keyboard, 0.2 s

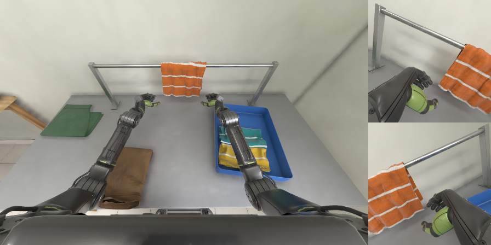R 124 493 549, -67 46 59, 61 -12 79, 39, tips 15 20 124, 21 74 126, 4 74 125, -13 75 122, -28 76 109. L -167 495 549, 66 46 59, 61 12 -78, 39, tips 15 -20 125, 21 -74 126, 4 -74 125, -13 -75 122, -28 -76 109. Base. Head 0 52. Camera 651, 0 79 61, 100 0 0

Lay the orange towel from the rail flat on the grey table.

R> w5 k3 e4 j6 L> d1 w5 k3 q4 l6
